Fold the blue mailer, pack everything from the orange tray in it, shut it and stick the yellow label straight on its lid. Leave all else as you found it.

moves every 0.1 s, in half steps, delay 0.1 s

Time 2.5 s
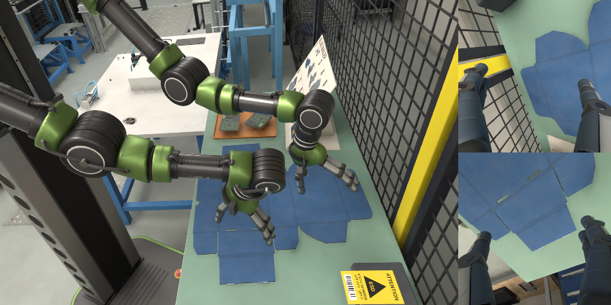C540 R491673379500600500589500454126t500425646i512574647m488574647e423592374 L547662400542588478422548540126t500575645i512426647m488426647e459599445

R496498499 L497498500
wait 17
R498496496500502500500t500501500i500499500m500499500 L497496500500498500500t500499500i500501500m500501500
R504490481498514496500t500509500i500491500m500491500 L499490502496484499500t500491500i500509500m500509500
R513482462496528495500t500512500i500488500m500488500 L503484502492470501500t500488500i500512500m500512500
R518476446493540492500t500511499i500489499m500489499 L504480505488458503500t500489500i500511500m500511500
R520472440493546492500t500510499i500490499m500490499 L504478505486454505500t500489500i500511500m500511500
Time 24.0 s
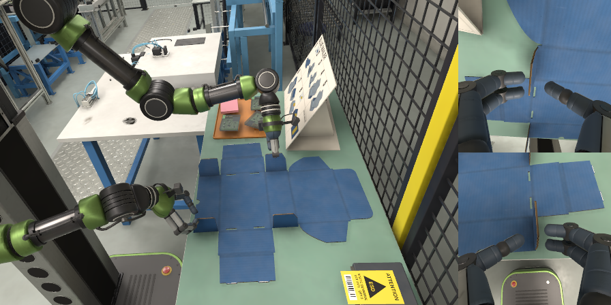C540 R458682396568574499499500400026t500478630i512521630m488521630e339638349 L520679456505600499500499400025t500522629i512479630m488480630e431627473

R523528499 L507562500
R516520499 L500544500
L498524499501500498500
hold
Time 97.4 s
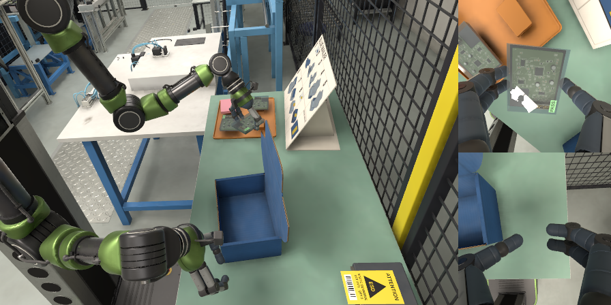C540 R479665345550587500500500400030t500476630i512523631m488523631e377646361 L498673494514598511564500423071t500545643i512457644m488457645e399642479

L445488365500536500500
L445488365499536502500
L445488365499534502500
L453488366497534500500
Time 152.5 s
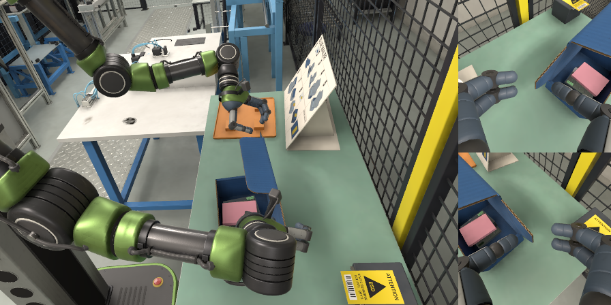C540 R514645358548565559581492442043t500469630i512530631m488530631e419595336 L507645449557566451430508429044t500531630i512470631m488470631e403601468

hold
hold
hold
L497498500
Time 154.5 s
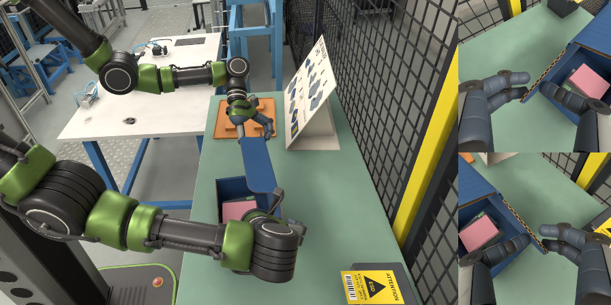C540 R515654366544568558581497441010t500487630i512513631m488514631e422593339 L510654440552569449428503431011t500514630i512487631m488486631e409599466

R493498500i500495500m500501499 L493500500t500501499i500505500m500500499
Ri500495500 Li500505500
R493498500500502500500i500495500 L493498500500496500500i500505500
R482500504500516500500t500508495i500496497m500494497 L482498494500484500500t500497499i500502499m500502499
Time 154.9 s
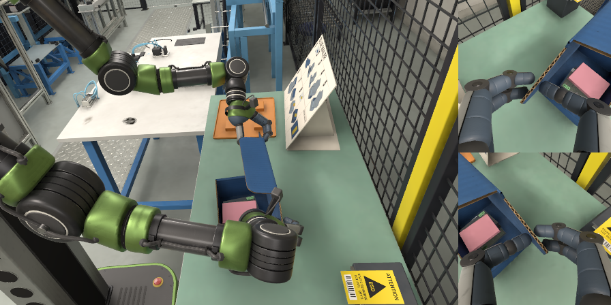C540 R514654366544569558581497441007t500487630i512507631m488516631e421594339 L509654440552569449428503431009t500515629i512492631m488486631e409599466

R468500506500530500500t500514491i500493494m500488495 L468498489499468502500t500490494i500505496m500507496
R459500512502542501500t500517488i500491492m500485492 L462500484497458500500t500490494i500505496m500509496
R459498515503550500500t500516489i500490493m500485492 L463498480497452498500t500491494i500506496m500510495
R465498517504552498500t500514490m500488493 L468498476497450498500t500492495i500507496m500510495
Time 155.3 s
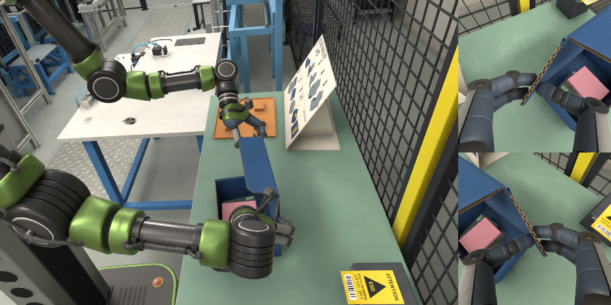C540 R510654367552569550571498430000t500492627i512505628m488512629e411599341 L505654439559569458440503420001t500510626i512495629m488487630e400603464

R469500519504552495500t500514490i500488493m500488494 L472500474498448496500t500491494i500508495m500510495
R468502523505550494500 L473502473498448493500t500490493i500509494m500510494
R467502528504550491500i500487493 L473504470497450488500t500490493i500510493m500510495
R467504531505550486500 L475504467496450485500t500488493i500512493m500511495
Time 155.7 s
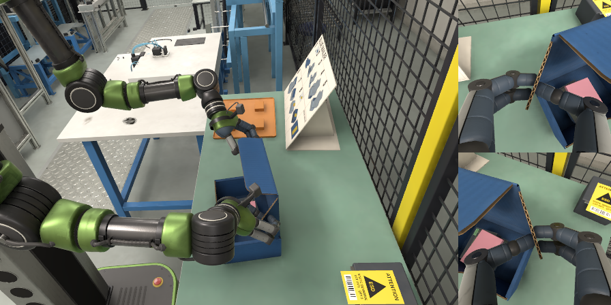C540 R507654369564567537552498414000t500493627i512506629m488510628e395606345 L502654436568568473461503408000t500508625i512496628m488491628e385608460

R469504532506548485500 L475504464496452485500i500513493m500510496
R471506533507548483500t500513491i500485491m500491496 L476506465495452484500i500514492m500509496
R473508533509544482500 L479508465494456481500i500515491
R471516526509532472500 L477516471494468471500i500516490m500508496
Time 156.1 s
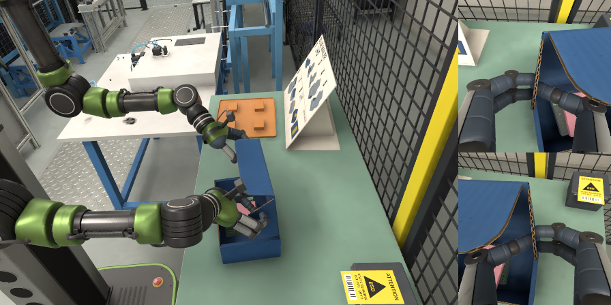C540 R502655373578561517523498403000t500493627i512508630m488508628e379609348 L498655431579561494491502400000t500508626i512493629m488493628e371609458

R465522517507520463500 L471522479498480462500
R466526509506508462500i500482489m500493496 L469526487501492461500
R469526505502502467500 L472526491503496465500
R476524505501500471500 L479524492503500470500i500518488m500507496
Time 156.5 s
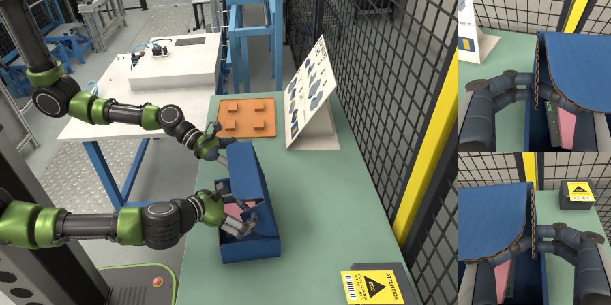C540 R498657375589545509511500401000t500493628i512509630m488508628e368609348 L494657429589545503503501400000t500508627i512492630m488493628e362609459

R479524505500500473500 L482524494503500472500
R482524504500498473500 L484524495503502475500
R482524504499496474500 L485526497505502476500
R485524504499496474500 L486526495506502475500
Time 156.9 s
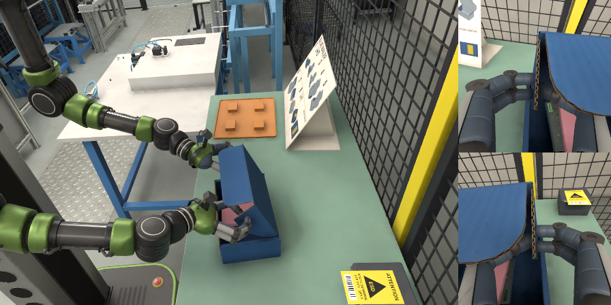C540 R495660375595531509509499400000t500493628i512509630m488508628e364609348 L491660429595532505505501400000t500508627i512493629m488493628e359609460

R485524504499496474500 L488526496505504474500
R486524505499496474500i500481488m500493497 L489526494505504474500
R488524506499496474500 L491526496505504474500
R489524504499496474500 L491526496505502474500
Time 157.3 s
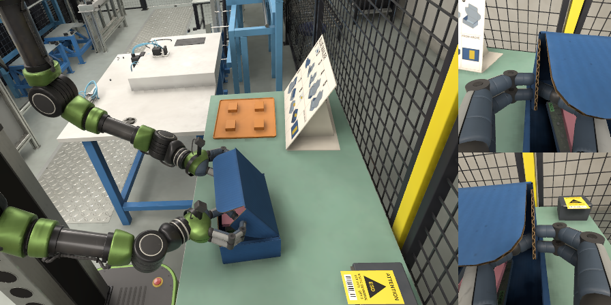C540 R492663374598518510510499401000t500493628i512509630m488508629e365609348 L488663429598518504504502400000t500508627i512492629m488493628e360609460

R491522506499498474500 L492524497505502476500
R494516505 L495518496503502482500t500489492i500518487m500507497
L500512497
R498504506496498495500
